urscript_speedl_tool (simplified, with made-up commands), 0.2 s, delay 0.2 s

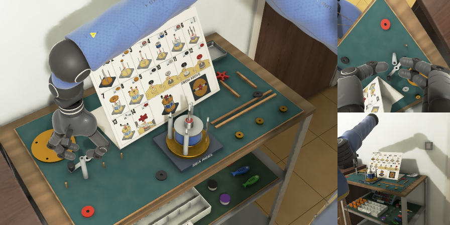R -228 926 733, 0 100 0, -99 0 16, 24, tips 0 -24 159, 15 23 160, -15 23 160. Base. Camera 1039, 1 72 69, 100 -1 0

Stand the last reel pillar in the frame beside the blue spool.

speedl(in_tool([-0.002, -0.004, 0.013, 0.00, 0.00, 0.00]), a=5)
rq_move(215)
set_thumb([0.000, 0.000, 0.000])
set_index([0.000, 0.000, 0.000])
set_middle([0.000, 0.000, 0.000])
set_base([0.000, 0.000, 0.00])
